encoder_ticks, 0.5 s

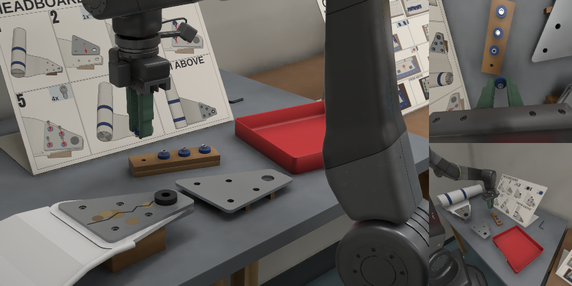R joints -31 21 84 0 75 -68, 473 174 91, 0 1 -100, -99 -15 0, 20. Torso joints 319. Base. Camera -519 575 530, 81 -44 -40, -47 -88 1
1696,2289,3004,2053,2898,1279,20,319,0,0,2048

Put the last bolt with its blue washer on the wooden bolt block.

1725,2326,3007,2050,2856,1446,0,319,0,0,2048
